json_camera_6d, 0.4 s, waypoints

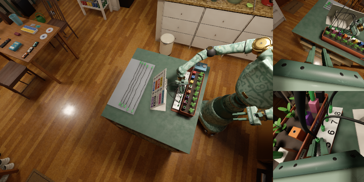R 443 9 1234, 16 93 32, -99 16 2, 13. L 681 179 877, -64 23 74, 15 -90 40, 23. Base. Camera 2093, -9 -42 -90
{"right": {"position": [0.443, 0.009, 1.234], "rotation": [0.029, 0.321, -0.947, -0.987, 0.160, 0.024], "gripper": 0.013}, "left": {"position": [0.681, 0.179, 0.877], "rotation": [-0.758, -0.366, -0.540, 0.148, -0.902, 0.405], "gripper": 0.023}, "base": [0.000, 0.000, 0.000]}

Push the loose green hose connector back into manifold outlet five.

{"right": {"position": [0.443, 0.009, 1.236], "rotation": [0.031, 0.333, -0.942, -0.987, 0.160, 0.025], "gripper": 0.023}, "left": {"position": [0.680, 0.180, 0.877], "rotation": [-0.759, -0.366, -0.539, 0.148, -0.903, 0.404], "gripper": 0.023}, "base": [0.000, 0.000, 0.000]}
